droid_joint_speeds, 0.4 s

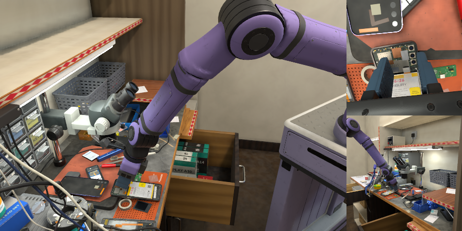R joints 15 66 -26 89 -99 -17 -60, 851 -477 50, 31 -24 -92, -62 -79 0, 38. Camera 1083 171 646, -48 -73 -48, -83 55 -1

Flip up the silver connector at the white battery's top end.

[-0.17, 0.19, -0.37, -0.23, -0.50, -0.53, 0.71, 0.78]
